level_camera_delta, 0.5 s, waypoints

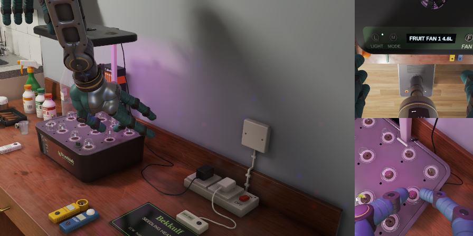R -215 506 1166, 11 83 55, 99 -8 -8, 22, tips 0 -26 232, 37 146 220, 0 24 235, -37 150 219. L -438 166 1182, 0 100 0, 71 0 -71, 202, tips 0 120 232, 37 -117 234, 0 -117 234, -37 -117 234. Camera 676, 1 37 93, 100 -4 0

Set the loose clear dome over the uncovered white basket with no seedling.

R499518501500500500485t500504499i500500500m500495498r500504497 L500500500
